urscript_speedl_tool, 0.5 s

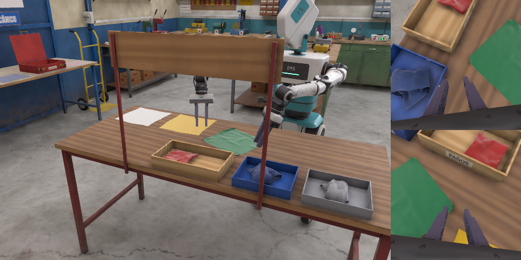R 33 633 1576, 0 93 -37, -100 4 9, 39. L 296 622 1319, -37 93 -1, -11 -3 99, 38. Base. Camera 1523, 0 39 92, 100 0 0

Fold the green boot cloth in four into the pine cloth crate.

speedl(in_tool([0.084, -0.070, 0.037, 0.05, -0.02, -0.15]), a=5) # right
rq_move(177) # right
speedl(in_tool([-0.006, -0.005, -0.003, 0.00, 0.00, 0.00]), a=5) # left
rq_move(179) # left
set_base([0.000, 0.000, -0.151])
